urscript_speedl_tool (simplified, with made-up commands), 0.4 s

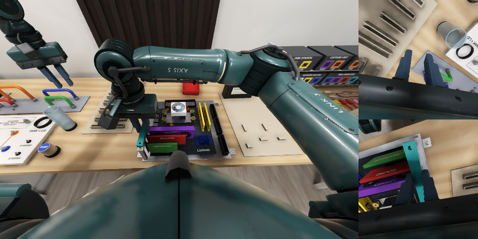R -114 308 222, 0 100 -1, -100 0 1, 17. L -419 247 380, 0 100 0, -91 0 -42, 24. Base. Head 0 50. Camera 429, 0 77 64, 100 0 0

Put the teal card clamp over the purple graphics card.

right: speedl(in_tool([0.004, 0.017, 0.007, 0.01, 0.00, -0.08]), a=5)
right: rq_move(255)
left: speedl(in_tool([0.000, 0.000, 0.000, 0.00, 0.00, 0.00]), a=5)
left: rq_move(199)
set_base([0.000, 0.000, 0.000])
set_head([0.00, 0.00])
